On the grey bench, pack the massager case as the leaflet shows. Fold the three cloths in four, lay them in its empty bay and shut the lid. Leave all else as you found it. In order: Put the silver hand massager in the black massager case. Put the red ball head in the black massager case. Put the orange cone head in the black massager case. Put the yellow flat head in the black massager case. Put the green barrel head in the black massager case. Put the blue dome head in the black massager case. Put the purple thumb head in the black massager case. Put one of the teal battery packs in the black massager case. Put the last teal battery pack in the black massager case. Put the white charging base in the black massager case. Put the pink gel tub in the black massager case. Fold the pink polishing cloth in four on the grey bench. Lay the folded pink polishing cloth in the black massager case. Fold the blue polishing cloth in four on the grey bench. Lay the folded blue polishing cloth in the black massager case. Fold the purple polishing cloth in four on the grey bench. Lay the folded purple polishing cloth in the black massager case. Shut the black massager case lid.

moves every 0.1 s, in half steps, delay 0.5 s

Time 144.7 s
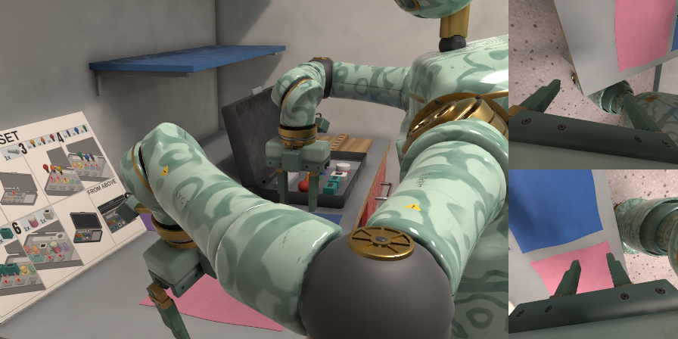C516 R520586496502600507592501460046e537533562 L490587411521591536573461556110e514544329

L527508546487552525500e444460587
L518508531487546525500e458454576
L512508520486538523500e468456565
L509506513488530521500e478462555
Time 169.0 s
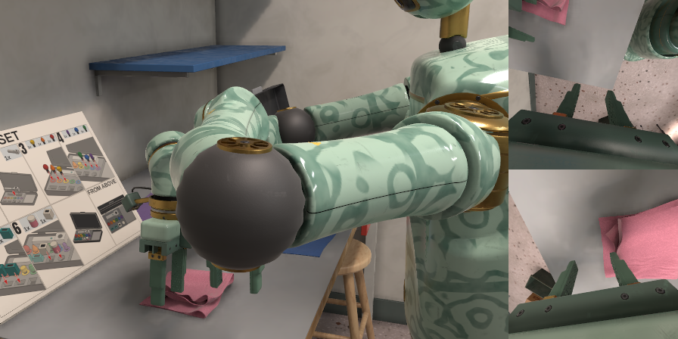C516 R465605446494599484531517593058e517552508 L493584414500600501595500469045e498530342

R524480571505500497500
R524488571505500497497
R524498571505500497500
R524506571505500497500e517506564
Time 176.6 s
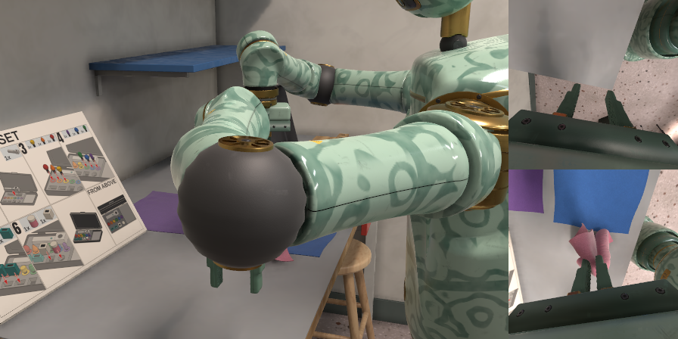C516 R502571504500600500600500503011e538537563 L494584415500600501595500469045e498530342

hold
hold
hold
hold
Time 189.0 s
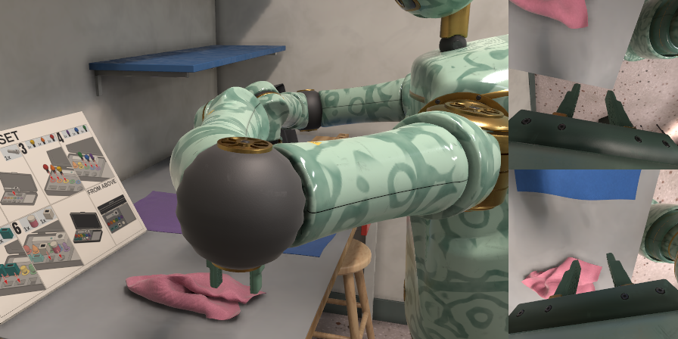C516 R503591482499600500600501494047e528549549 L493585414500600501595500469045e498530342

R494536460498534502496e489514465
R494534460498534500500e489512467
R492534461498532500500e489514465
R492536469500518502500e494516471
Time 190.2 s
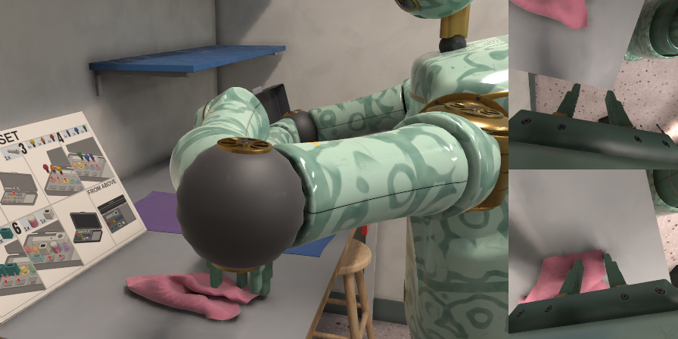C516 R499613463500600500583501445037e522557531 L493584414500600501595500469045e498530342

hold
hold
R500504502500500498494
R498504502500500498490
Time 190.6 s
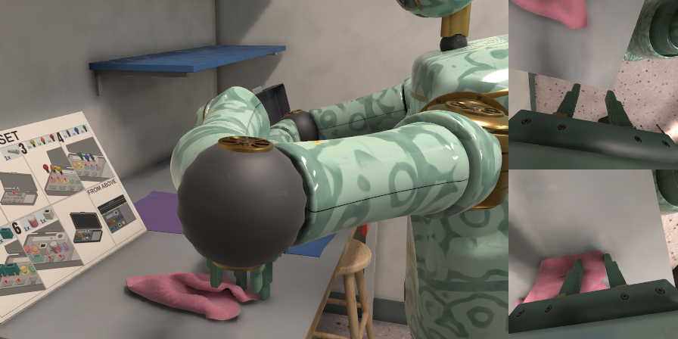C516 R498614463499600500583501445037e522557531 L494585414500600501595500469045e498530342

R496504503
R496504503500498500494
R495504505
R496504503500500500495
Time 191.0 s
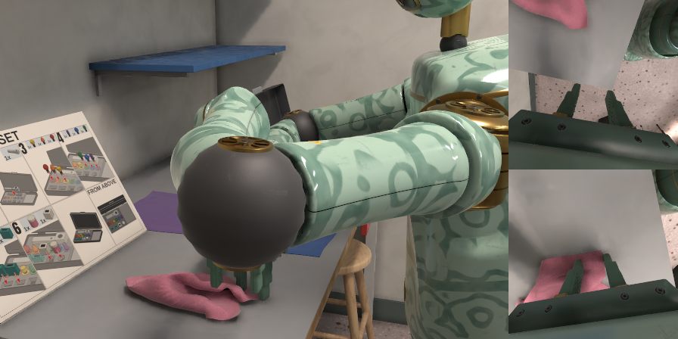C516 R498614463499600500583501445031e522557531 L494584415500600501595500469045e498530342

R495504505
R497504505500500498496
R495504505
R497504505500500500494
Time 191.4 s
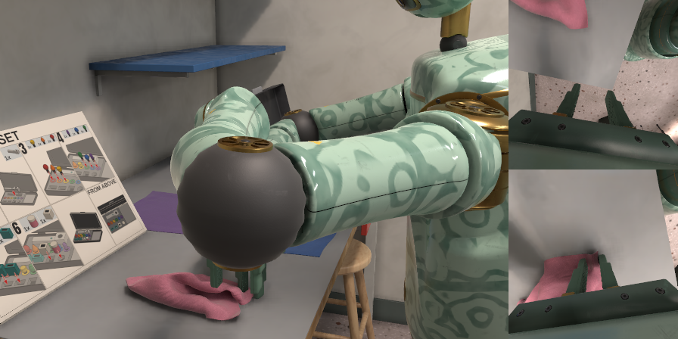C516 R497614463499600500584501445021e522557531 L494584415500600501595500469045e498530342

R493504505500500500494
R493504505500500500500
R493504505
hold
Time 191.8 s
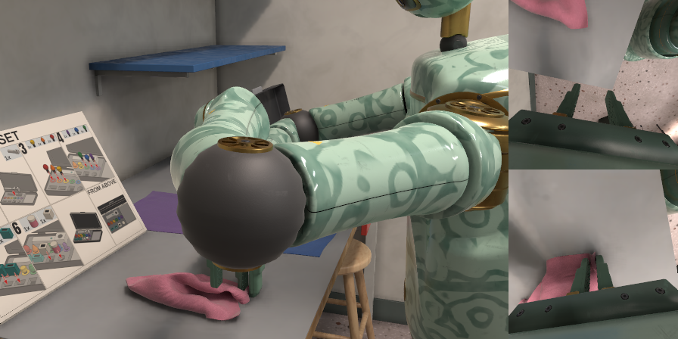C516 R497614464500600500584500445012e522557532 L494584414500600501595500469045e498530342

hold
hold
R504486518500496500500 L500512510500500500497
R510468531500492500500 L500522522
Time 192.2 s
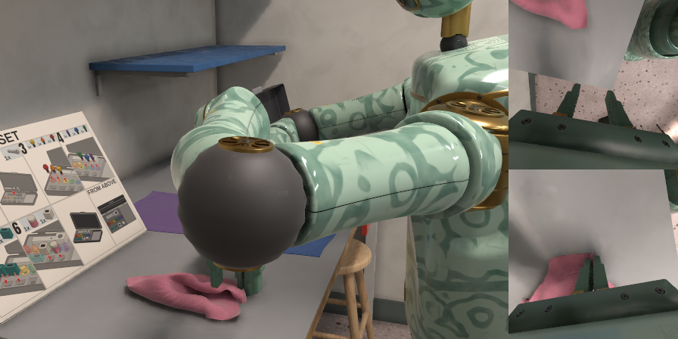C516 R496614465500600500584500445004e522557532 L494584414500600501595500469045e498530342

R515464534500490500500 L502526528500500500495
R517472533500490500500 L502524528500500500494
R517484533500488500500 L499522527
R519494535500488500500 L500522529
R520498537502488500500 L498522529
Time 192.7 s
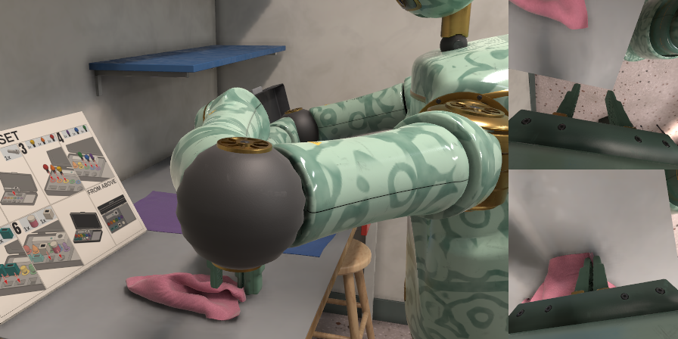C516 R496612467500600500585500447004e523554535 L493586416500600501595500469042e496531344

R522500540502488500500 L496520529
R522502540500488500500 L494518530
R525504542500488498500 L494518532
R525506544500488498500 L492516532500500502500
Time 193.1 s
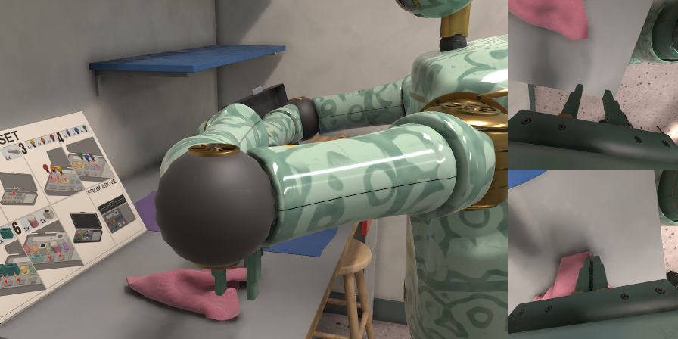C516 R499607474500600500589500454004e526551543 L493592422501600500595499469036e491533350

R524506540500490500500 L491514528
R515504526500494500500e518506521 L493508518
hold
R502500500
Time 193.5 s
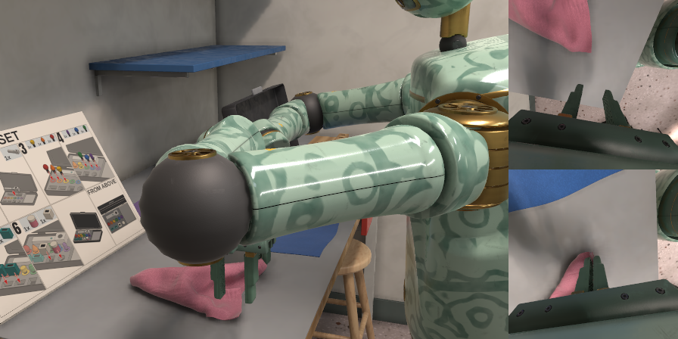C516 R504607483499600500593501463004e531550552 L492596429501600500595499469036e487536357

R502498498502500500500
hold
hold
hold
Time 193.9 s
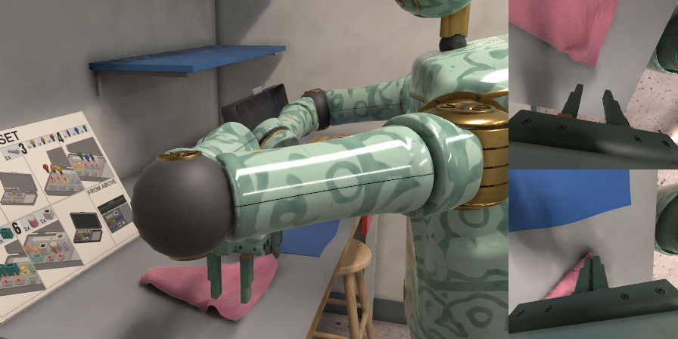C516 R508608490500600500595500468004e535551558 L491599434500600500595500469036e485537362

L501514524500508500500
L501530547500514500500
L501536557500516500500
L500536553500516500500
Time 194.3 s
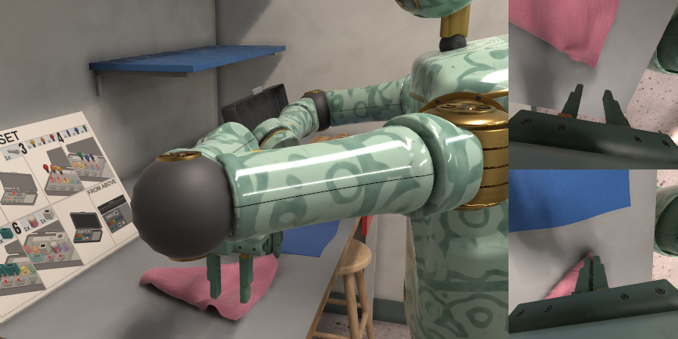C516 R508608490500600500595500468004e535550557 L491599434500600500595500469036e485537362

L503536536500510500500
L505534517
L503526505
L502520502
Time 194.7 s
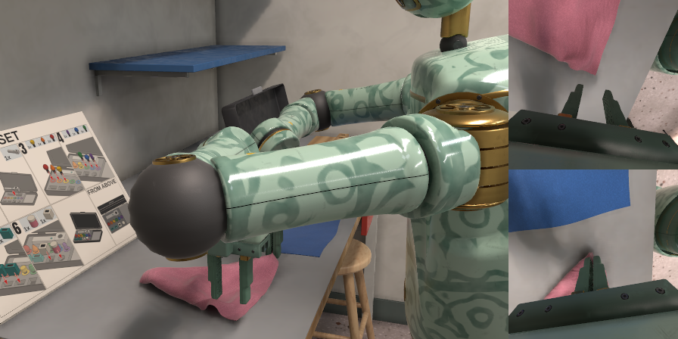C516 R508608490500600500595500468004e535550557 L491603441501600500593500462036e482541370

L500514500
L502508500
L502504500
hold
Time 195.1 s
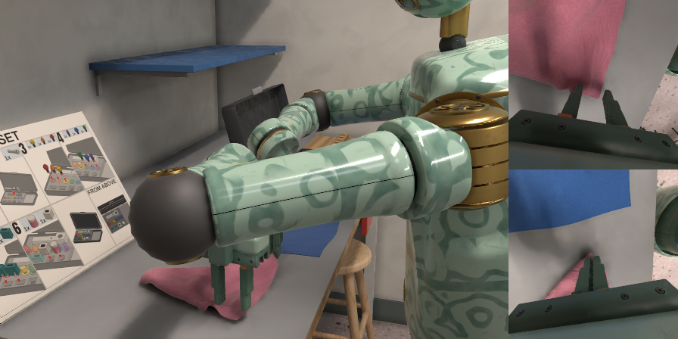C516 R508608490500600500595500468004e534550557 L491611447501600500590499457036e481546376

L502500500500502500500
hold
L500500500500500500500
L500500500500500500495
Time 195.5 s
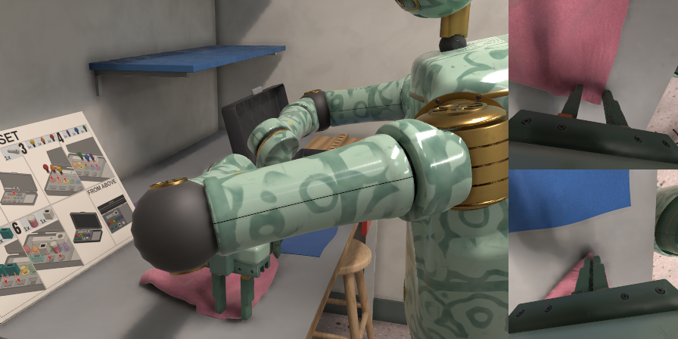C516 R508608490500600500595500468004e535550557 L491614448501600500590500457036e481548376

hold
L498500500500500500494
L496500503
L495500503500500500496
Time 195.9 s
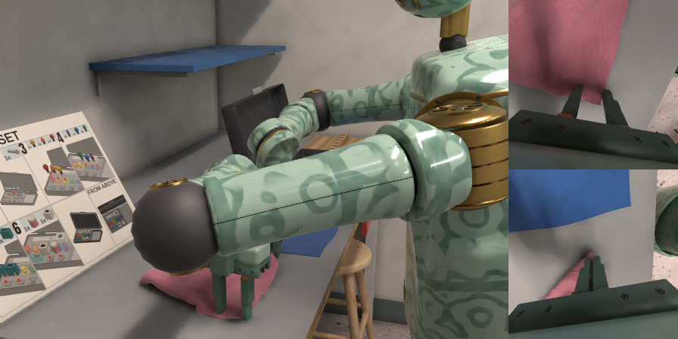C516 R508608490500600500595500468004e535550557 L491614448500600500590500456036e481548376

L494500501
L496500501500500500496
L496500501
L496500503500500500495
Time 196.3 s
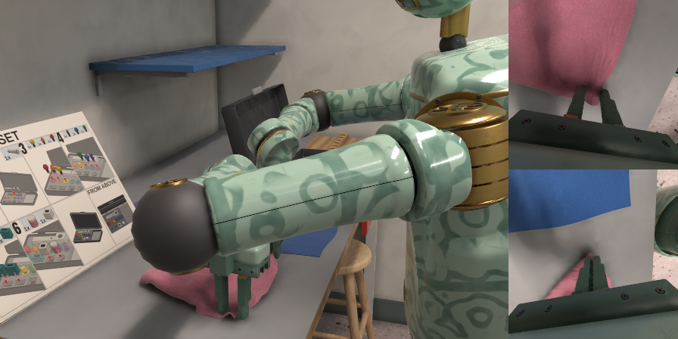C516 R508608490500600500595500468004e535550557 L491614448500600500590500456025e481548377

L495500503
L495500503500500500494
L493500504500500500494
L493500504
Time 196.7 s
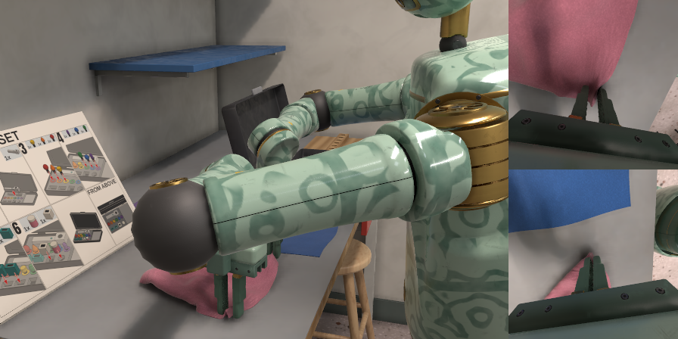C516 R508608490500600500595500468004e535550557 L490614448500600500590500456017e481548377

L495500503
hold
hold
hold
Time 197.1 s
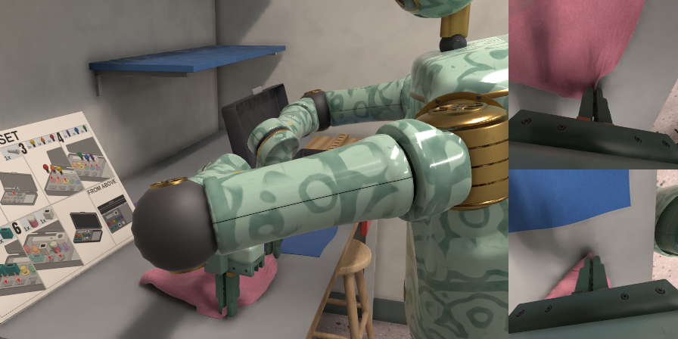C516 R508608490500600500595500468004e535550557 L488614449501600500590499456004e481548377

R488478511 L497472495500492502500
R475454519 L492444491500484502500
R473444520 L492434491500482500500
R474444515 L493434493500484498500
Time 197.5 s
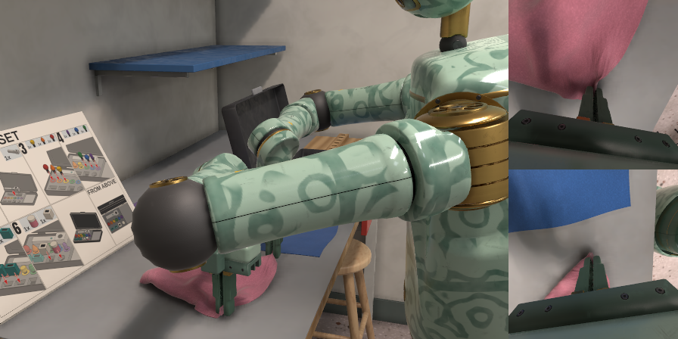C516 R508608490500600500595500468004e535550557 L487614449501600500590499456004e481548378

R474444513 L487434498500490500500
R474442513 L484434501
R476440511 L482436502
R477440509 L478436504
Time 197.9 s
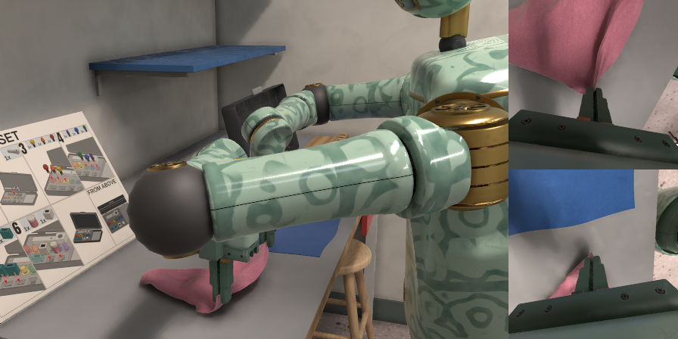C516 R504601493500600500595500469003e535545559 L486604448500600500594500465003e480541376

R477442509 L476436505
R476442511 L475438507
R473442509 L471440508
R471444510 L471442508
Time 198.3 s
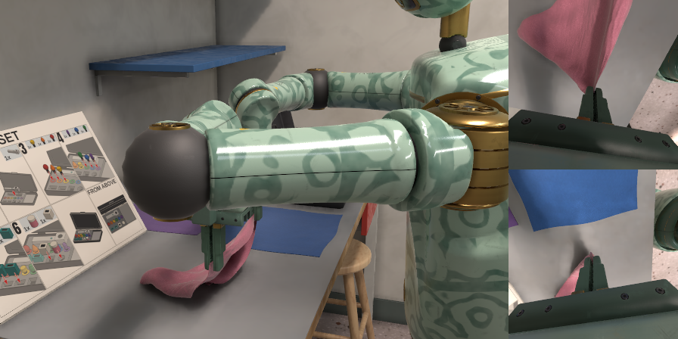C516 R498588496500600500595500468003e534536559 L483590448500600500595500469003e480531375

R470446512 L469442508
R468448513 L467444511500500500500
R465448511 L464444511
R464448511 L462446512
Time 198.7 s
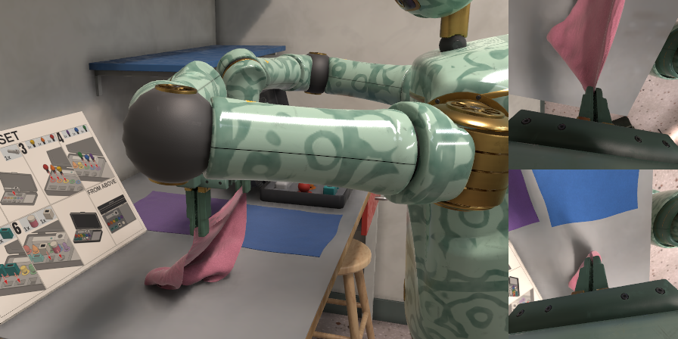C516 R492575498500600500595500469003e533527557 L477576449500600500595500469003e481523377

R464448513e494472481 L460448512
R466452513 L462452512
R479472508 L477470507
L492488502
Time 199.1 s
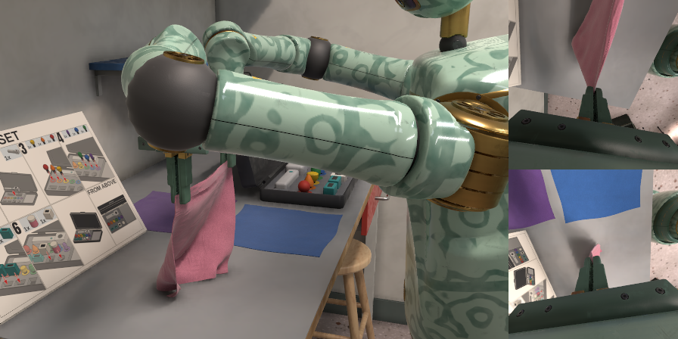C516 R485564500500600500595500469003e532519554 L469564452500600501595500469003e482516380

hold
hold
hold
R500498500
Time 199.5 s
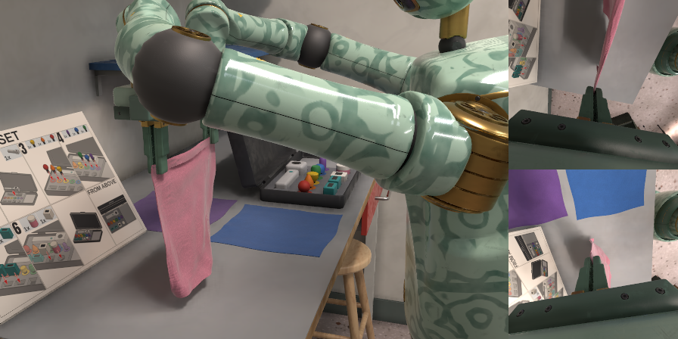C516 R478555503500600500595500469003e531513550 L462554454501600501595499469003e482511385

hold
hold
hold
hold
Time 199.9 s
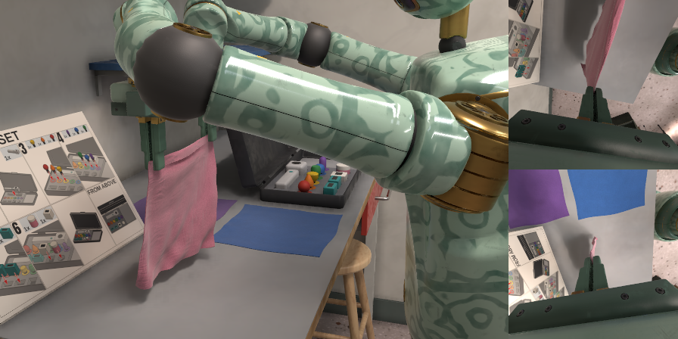C516 R478555503500600500595500469003e531514550 L462554454500600501595500469003e482511385

hold
hold
hold
hold
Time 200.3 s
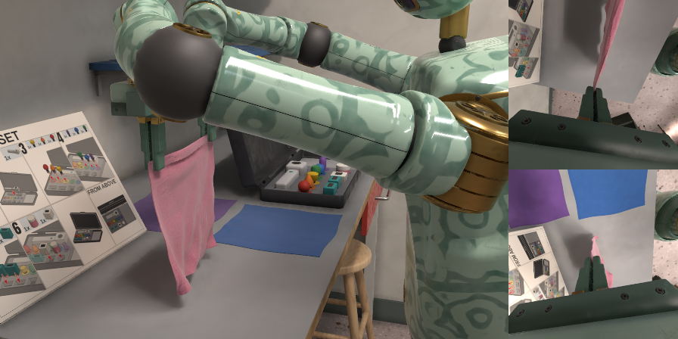C516 R478555503500600500595500469003e531513550 L462554454500600501595500469003e482511385

hold
hold
hold
hold
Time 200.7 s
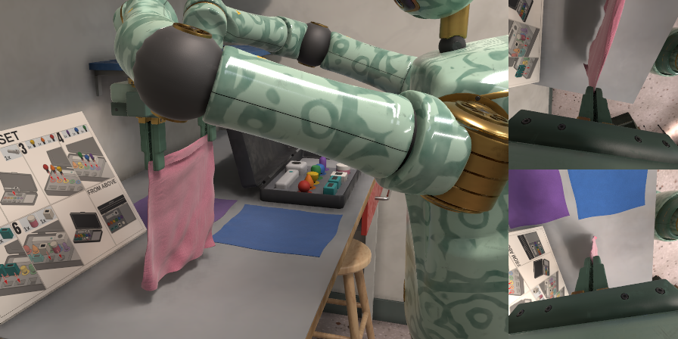C516 R478555503500600500595500469003e531513550 L462554454500600501595500469003e482511385

hold
hold
hold
hold
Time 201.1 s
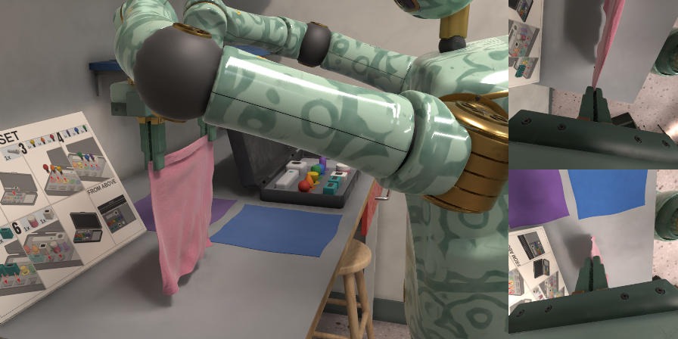C516 R478555503500600500595500469003e531513550 L462554454500600501595500469003e482511385

hold
hold
hold
hold
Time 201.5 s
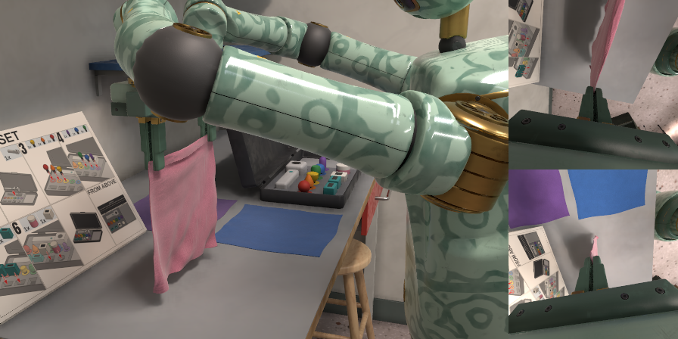C516 R478555503500600500595500469003e531513550 L462554454500600501595500469003e482511385

hold
hold
hold
hold
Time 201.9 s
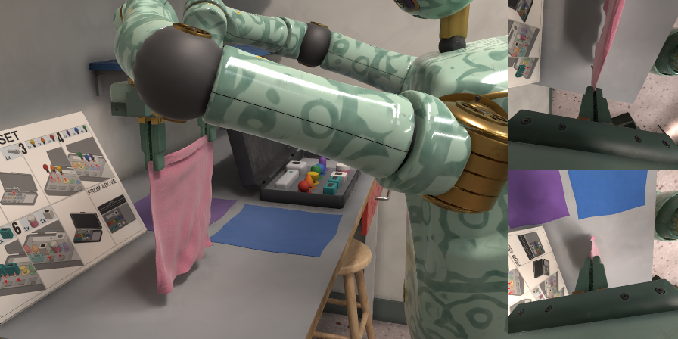C516 R478555503500600500595500469003e531513550 L462554454500600501595500469003e482511385

hold
hold
hold
hold
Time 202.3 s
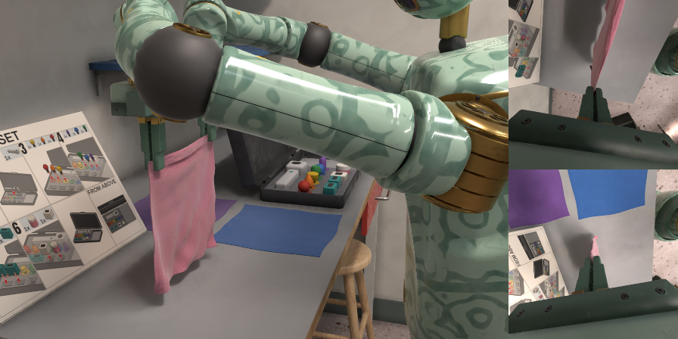C516 R478555503500600500595500469003e531513550 L462554454500600501595500469003e482511385

hold
hold
hold
hold
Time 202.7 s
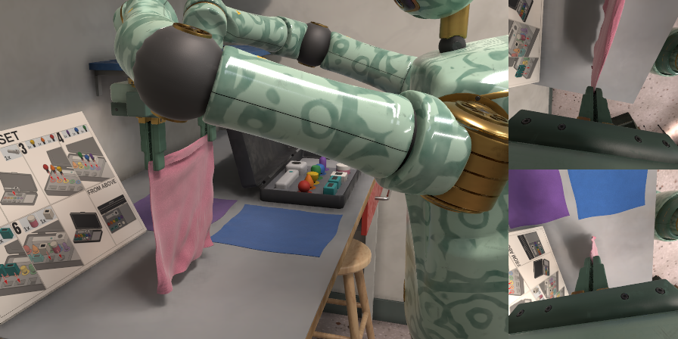C516 R478555503500600500595500469003e531513550 L462554454500600501595500469003e482511385

hold
hold
hold
hold
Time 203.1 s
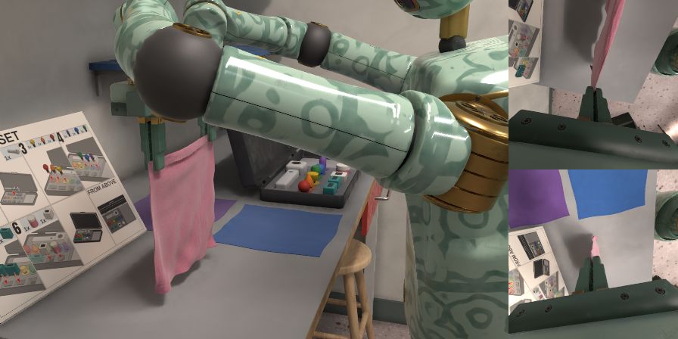C516 R478555503500600500595500469003e531513550 L462554454500600501595500469003e482511385

hold
hold
hold
hold
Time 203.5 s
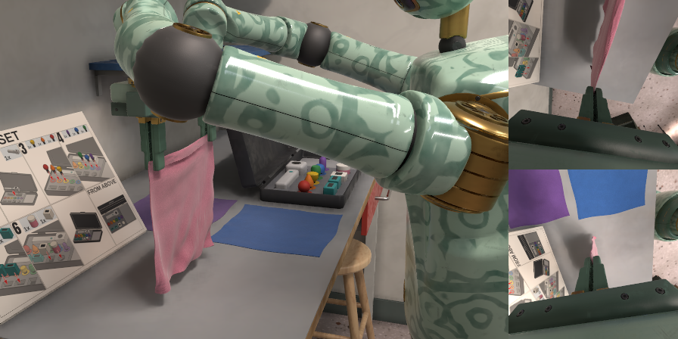C516 R478555503500600500595500469003e531513550 L462554454500600501595500469003e482511385

hold
R481500508 L481500506
R460500514 L460500512
R453500518 L452500514
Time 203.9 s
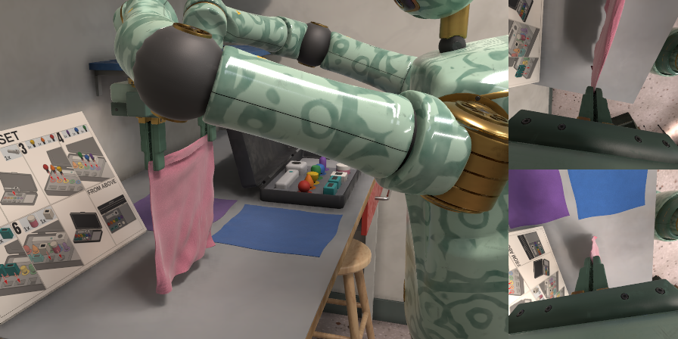C516 R478555503500600500595500469003e531513550 L462554454500600501595500469003e482511385

R458502516 L458502513
R471514510 L471514508
R485530505 L484530503
R504538499 L504538497
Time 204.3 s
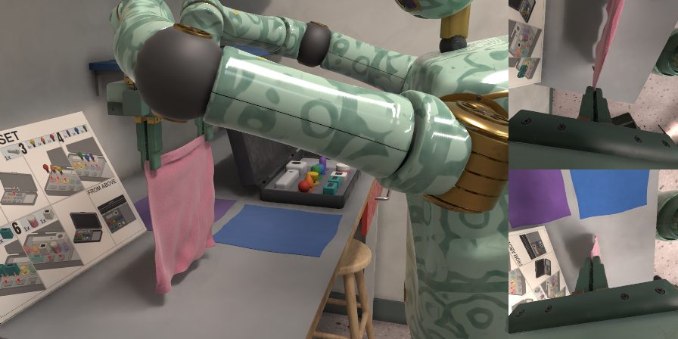C516 R474555504500600500595500469003e530513548 L457554456500600501595500469003e482512388

R523540493 L523538491
R533536491 L533536489
R535534491 L535534489
R535534489 L535536489
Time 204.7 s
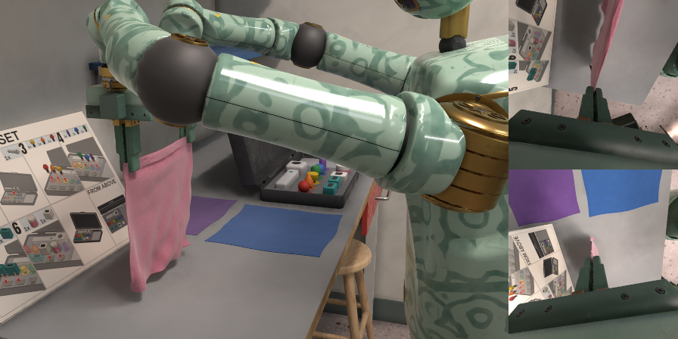C516 R467558506500600500595500469003e527515545 L451558458501600501595500469003e481515393

R536534489 L534534487e498524478
R536532489 L536532487
R536532489 L536530489
R536532489 L536532489
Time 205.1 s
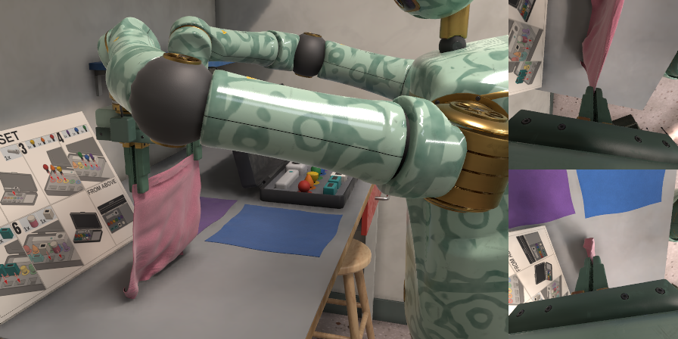C516 R472566505500600500595500469003e529520550 L456566456500600501595500469003e480519388

R536532489 L536530489
R536530487e507530513 L536530487
R536530489 L536530487
R536530489 L536530489
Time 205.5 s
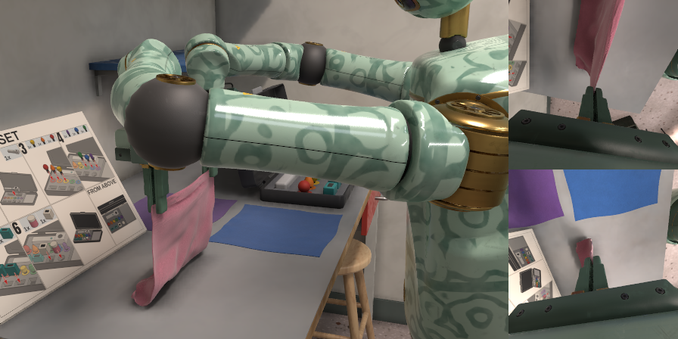C516 R480574502500600500595501469003e531525554 L464574454500600501595500469003e480524383

R536530489 L538530488
R538528488 L538528488
R540528486 L538526488
R538526486 L538526488
